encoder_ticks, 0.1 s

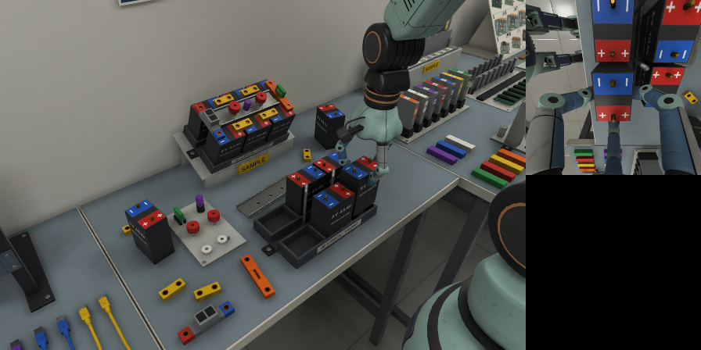R joints 21 6 134 6 33 8, 298 -113 122, 0 2 -100, 83 -56 -1, 43, tips 0 -33 145, 27 16 145, -20 13 143. Torso joints 289. Base. Camera -11 444 584, 59 -52 -62, -67 -74 -1
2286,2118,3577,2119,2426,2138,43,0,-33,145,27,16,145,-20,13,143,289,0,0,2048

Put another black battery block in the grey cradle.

2290,2124,3577,2131,2425,2124,28,0,3,126,-11,-13,114,13,-6,118,289,0,0,2048
